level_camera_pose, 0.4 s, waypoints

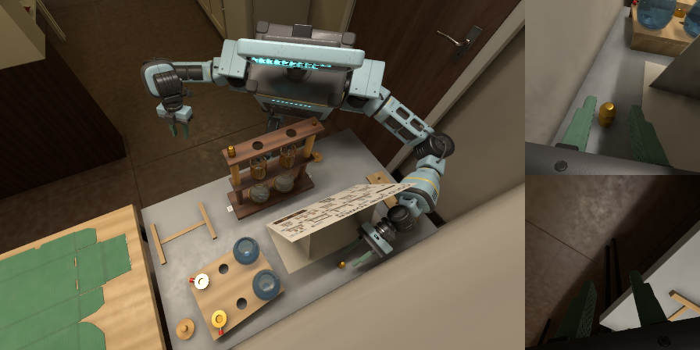R -314 712 614, -6 99 -16, 97 1 -25, 38. L 295 829 180, -77 40 -49, -52 5 85, 36. Base. Camera 1604, 0 86 52, 100 0 0
R421678403494599484597501475038 L574707295423540451448505585036 B500500500

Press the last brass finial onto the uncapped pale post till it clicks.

L569716291426544449446507584036
